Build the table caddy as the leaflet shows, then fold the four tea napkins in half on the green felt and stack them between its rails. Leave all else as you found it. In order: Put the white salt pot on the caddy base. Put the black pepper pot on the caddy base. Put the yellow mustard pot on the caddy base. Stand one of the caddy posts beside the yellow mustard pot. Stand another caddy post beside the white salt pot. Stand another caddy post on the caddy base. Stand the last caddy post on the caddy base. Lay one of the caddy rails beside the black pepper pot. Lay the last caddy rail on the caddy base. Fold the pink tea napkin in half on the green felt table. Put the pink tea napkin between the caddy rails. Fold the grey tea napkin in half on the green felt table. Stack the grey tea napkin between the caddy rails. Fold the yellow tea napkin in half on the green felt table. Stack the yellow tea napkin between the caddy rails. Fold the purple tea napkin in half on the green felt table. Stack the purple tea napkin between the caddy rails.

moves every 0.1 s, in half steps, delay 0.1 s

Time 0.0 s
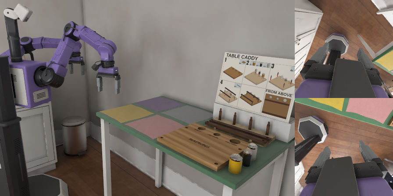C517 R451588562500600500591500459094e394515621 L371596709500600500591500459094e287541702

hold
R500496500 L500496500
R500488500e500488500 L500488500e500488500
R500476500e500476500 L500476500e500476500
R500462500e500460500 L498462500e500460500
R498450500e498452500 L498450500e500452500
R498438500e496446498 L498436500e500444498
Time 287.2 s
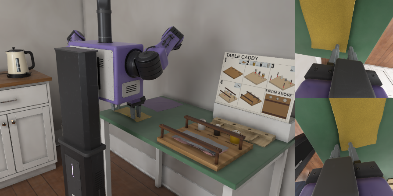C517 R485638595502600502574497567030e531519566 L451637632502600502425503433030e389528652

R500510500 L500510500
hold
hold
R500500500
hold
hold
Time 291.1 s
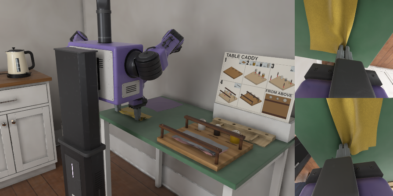C517 R487641598502600503575497567002e532522567 L454640634503600502426504433007e393529653

R504486502 L502490506
R504476502496500500500 L502484504498500504504
R504466500496500500500 L502472504498500506504
R506458502496500502500 L504460506498500506500
R510450503 L510452507498500504500
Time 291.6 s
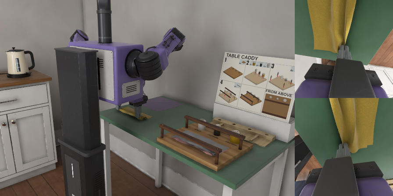C517 R488637598501600501575498567002e533520565 L454637635501600501425502433002e393527653

R516446507 L515448511
R521440511498500500500e527472473 L519442513e491474490
R525436513e530474468 L523436517500500502500e491474490
R527432515e530472466 L527432517e495472490
R531430514e526470465 L529430517e499470488
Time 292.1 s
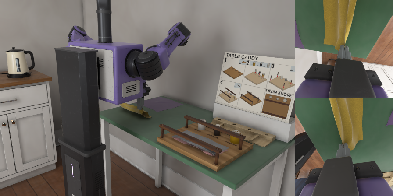C517 R491624601500600500575500567002e538514560 L458624637500600500425500433002e392521651

R535430512e526470463 L533428514e507466490
R543430510e528472458 L537428510e513466489
R548432507500496500500 L542430506500496502500
R556432505498494500500 L548430501500492500500
R564434503498490500500 L554432495500490502500
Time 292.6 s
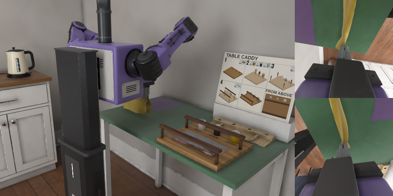C517 R500609603500600500574500567002e545508551 L466609639500600500426500432002e393514648

R570434500498490498500 L560432493500490500500
R574434498500490498500 L561434489500490502500
R574436498500490498500e535490444 L561434489500490500500e545466486
R568442498500492500500 L554440489502492500500e541470486
R558450499498492500500 L546448490500492500500e533476486
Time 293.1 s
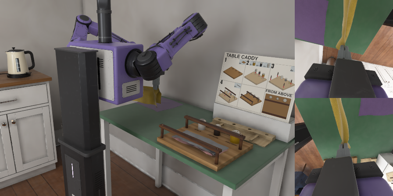C517 R515594604500600500569500573002e553504539 L479595638499600500432499427002e403505645

R544462500 L534460494e527480489
R530472498498496498500 L526472497500496500500e522486491
R518484499 L514482499e512492495
R508492500500498498500
hold
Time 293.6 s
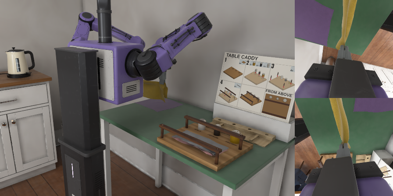C517 R523587604500600500566500575002e556503532 L486587636500600500434500425002e408501643

hold
hold
hold
hold
hold
